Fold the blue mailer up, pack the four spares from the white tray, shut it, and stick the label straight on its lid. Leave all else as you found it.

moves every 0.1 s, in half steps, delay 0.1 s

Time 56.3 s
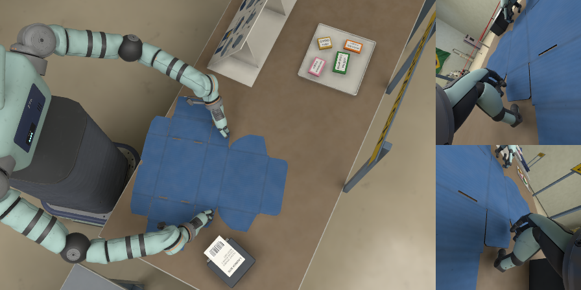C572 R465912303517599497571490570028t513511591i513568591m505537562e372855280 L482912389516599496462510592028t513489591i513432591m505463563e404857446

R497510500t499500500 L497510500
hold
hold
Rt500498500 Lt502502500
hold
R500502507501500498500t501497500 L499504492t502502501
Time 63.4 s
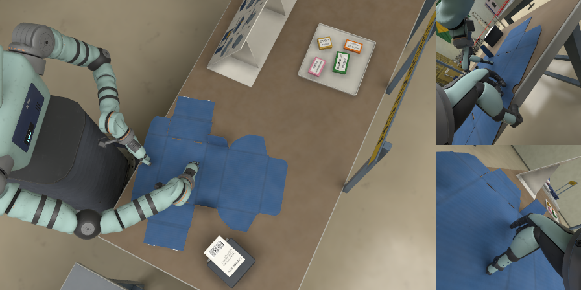C572 R453909346501600500540499592062t513488603i513589604m505537562e381853296 L408912363508599493426511566029t513489591i513432591m505463563e368886452

L507500498i500501501
Rt500503501 L514500498
Rt500504501 L520500497i499500501
L520502497i499498501
Rt500506501 L511502498
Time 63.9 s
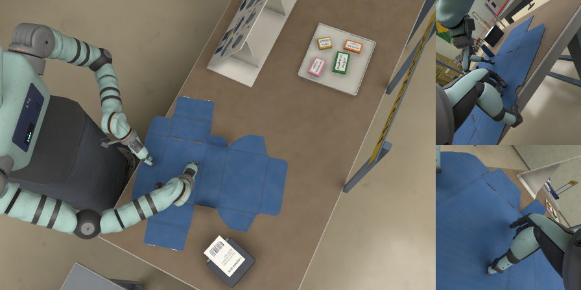C572 R453909346500600500540500592062t513488602i513589604m505537562e381852296 L411912362508599493426511566028t514490591i513435591m505463563e370885451

Ri501499500 L508500499i499496501
Rt500507502 L508498499t498499500
Rt501507502 L506494499i499496501
Rt501508502i501497501 L506490499t497498499
Rt501509502i501496501 L506484499i500500499
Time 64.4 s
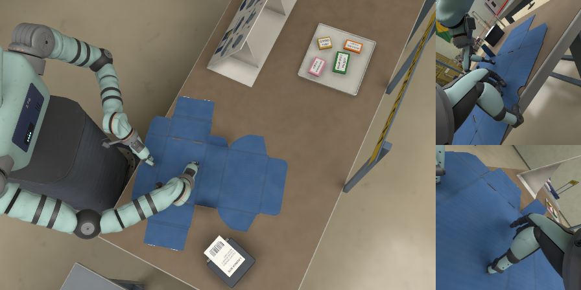C572 R453909346500600500540500592062t513489603i513590603m505537562e381852296 L412911362508599493426511566031t515491591i513431592m505463563e370885450

Ri501494502 L507478500t497497499i500501499
Rt500508501i501492502 L508476499t496497499
Rt500507501i501490503 L512474497
Rt500506501i501488504 L515470496e519492494
Rt500505501i501486504 L520468497498500499500t495496498e521490495
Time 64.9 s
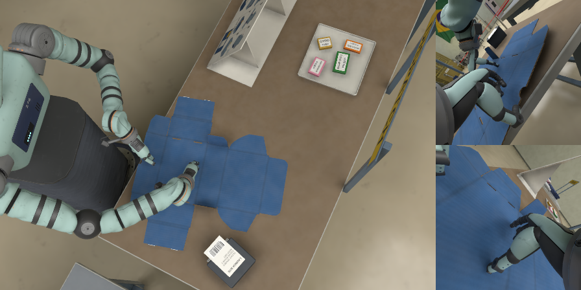C572 R453909346500600499540500592062t513489603i513590603m505537562e381852296 L413906362508599493426511566031t514491592i513432591m505463563e373884449

Ri501485504 L522470497497500498500t495495497e520492497
R497518498t500506501i501485503 L524472498496500495500
L524478498495500494500t495494497
L510494500493500492500t494494497
Ri502486503 L493510502491500489500
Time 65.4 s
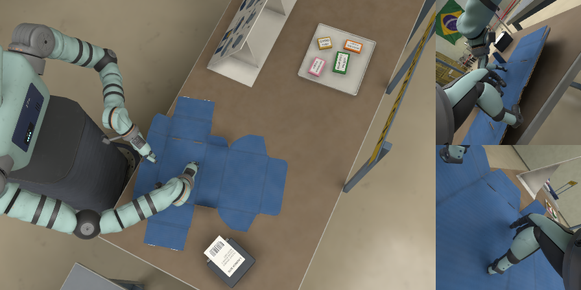C572 R453909346501600500540499592061t512489602i512588604m505537562e381853296 L415900362512599489426517565029t514489590i513432591m505463563e374883450

L483520503491500489500
L479518505491502489500
L481512506493502490500
L482510504493500492500t499500499
Rt500506501 L485526504
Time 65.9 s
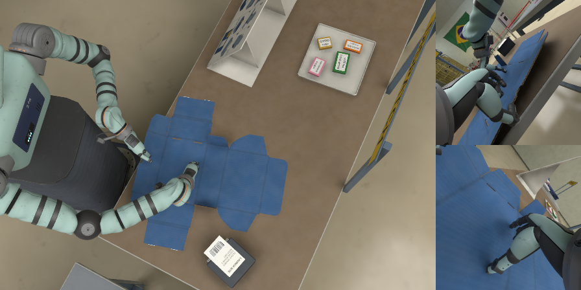C572 R454909346501600501540499592061t513488602i513588604m505537562e381853295 L410904362522596481428529563025t509485589i513432591m505463563e366886455

L490542503t502503500
R497518498 L494530501t503504501
L498510499t503504501
hold
L500498500
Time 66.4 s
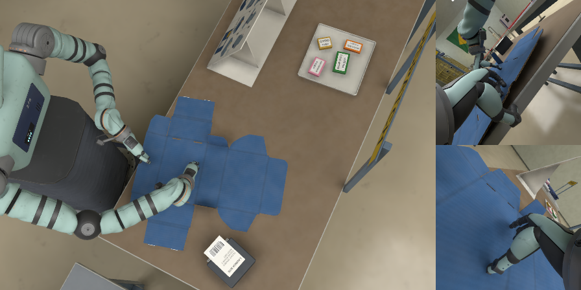C572 R454909346501600501540499592061t513488602i513588604m505537562e381853295 L409910363522596481428529563028t512489590i513432591m505463563e363886457

Rt499506501
hold
L503498500
L504500498
hold
Ri500486503
hold
